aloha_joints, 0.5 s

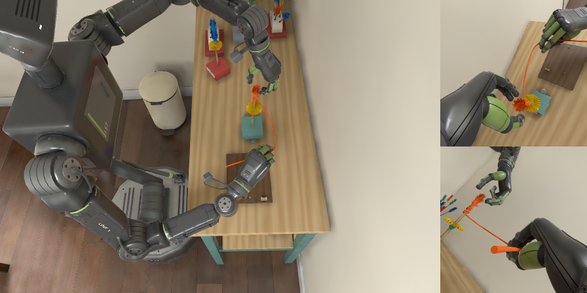R joints 17 20 -21 89 122 -28 -93, 561 -52 180, 59 67 -44, 29 33 90, 0, tips 15 43 124, 23 49 125, 6 48 125, -10 43 56, -22 42 51. L joints 102 31 -96 80 96 -77 17, 541 125 289, -30 18 -94, -78 51 35, 34, tips 15 -22 125, 24 -71 125, 7 -71 126, -10 -40 66, -21 -40 59. Torso joints 456. Base. Camera 471 -515 1056, -6 48 -87, 100 -2 -8
[1.788, 0.535, -1.667, 1.400, 1.678, -1.338, 0.291, 0.36, 0.015, -0.022, 0.125, 0.024, -0.071, 0.125, 0.007, -0.071, 0.126, -0.010, -0.040, 0.066, -0.021, -0.040, 0.059, 0.299, 0.346, -0.374, 1.554, 2.132, -0.497, -1.625, 0.00, 0.015, 0.043, 0.124, 0.023, 0.049, 0.125, 0.006, 0.048, 0.125, -0.010, 0.043, 0.056, -0.022, 0.042, 0.051, 0.456, 0.000, 0.000, 0.000]

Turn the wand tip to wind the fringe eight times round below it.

[1.684, 0.462, -1.544, 1.225, 1.862, -1.487, -0.847, 0.25, 0.015, -0.028, 0.125, 0.024, -0.067, 0.125, 0.007, -0.065, 0.126, -0.010, -0.040, 0.066, -0.021, -0.040, 0.059, 0.295, 0.339, -0.368, 1.545, 2.136, -0.506, -1.639, 0.00, 0.017, 0.058, 0.117, 0.021, 0.042, 0.122, 0.005, 0.041, 0.121, -0.010, 0.043, 0.057, -0.022, 0.042, 0.051, 0.458, 0.000, 0.000, 0.000]
